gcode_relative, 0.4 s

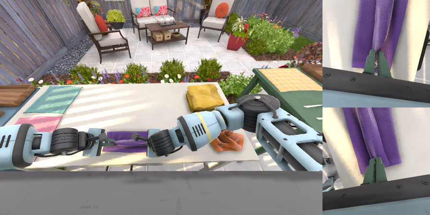R 367 66 817, 33 33 -88, 94 -1 34, 3. L 368 252 817, 31 -34 -89, -94 3 -34, 7. Base. Head 0 52. Camera 162 0 1361, 62 0 -78, 0 -100 0

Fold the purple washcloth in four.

T1 G91 G1 X-5.8 Y0.2 Z-2.5 A0.0 B-0.4 C0.0 S22.9
T2 G91 G1 X-5.7 Y0.0 Z-2.6 A-0.1 B-0.2 C0.1 S46.5
